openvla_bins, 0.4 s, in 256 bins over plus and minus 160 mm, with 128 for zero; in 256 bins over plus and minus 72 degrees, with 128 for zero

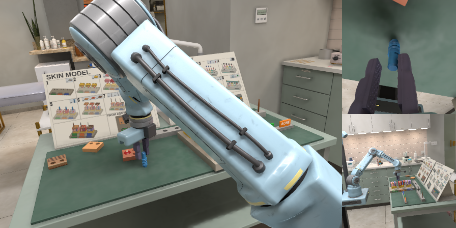R -79 113 729, 7 94 34, 64 -31 71, 22. Camera 409, -7 -94 -34

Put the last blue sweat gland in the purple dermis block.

128 128 128 128 128 128 23
